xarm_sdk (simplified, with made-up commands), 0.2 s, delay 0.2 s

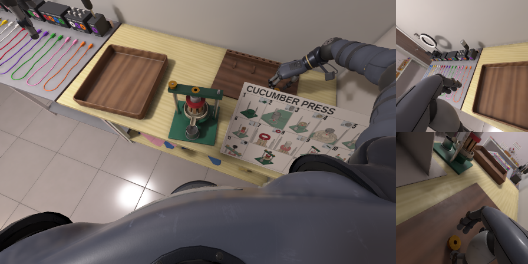R 514 -480 47, 0 0 -100, 23 97 1, 40, tips 14 19 124, 24 74 126, 7 74 125, -10 41 66, -22 40 59. L 552 269 430, 1 0 -100, -97 -26 -1, 96, tips 15 12 123, 21 -106 124, 4 -106 125, -13 -107 122, -28 -104 102. Base. Head -12 66. Camera 109 -12 654, 40 -8 -91, -21 -98 0
right.set_servo_cartesian([514.1, -480.3, 47.3, 179.7, 0.2, 166.7])
right.set_gripper_position(357)
right.move_thumb(14.5, 18.8, 124.0)
right.move_index(23.9, 73.9, 125.8)
right.move_middle(6.6, 74.4, 125.4)
right.move_ring(-9.8, 40.6, 65.5)
right.move_little(-21.6, 39.6, 59.1)
left.set_servo_cartesian([552.1, 269.0, 430.4, -179.7, -0.1, -74.9])
left.set_gripper_position(850)
left.move_thumb(15.1, 12.0, 123.1)
left.move_index(21.1, -105.7, 124.2)
left.move_middle(4.0, -106.2, 125.3)
left.move_ring(-12.5, -106.9, 121.5)
left.move_little(-28.1, -104.4, 102.2)
base.move(0.0, 0.0, 0.0)
head.move(-12.0, 66.1)

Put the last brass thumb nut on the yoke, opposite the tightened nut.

right.set_servo_cartesian([514.4, -481.3, 44.5, 180.1, 0.1, 167.1])
right.set_gripper_position(360)
right.move_thumb(14.5, 19.0, 124.0)
right.move_middle(6.3, 74.3, 124.7)
right.move_ring(-9.9, 40.7, 65.4)
right.move_little(-21.4, 39.5, 58.9)
left.set_servo_cartesian([551.7, 269.0, 430.6, -179.7, -0.1, -74.9])
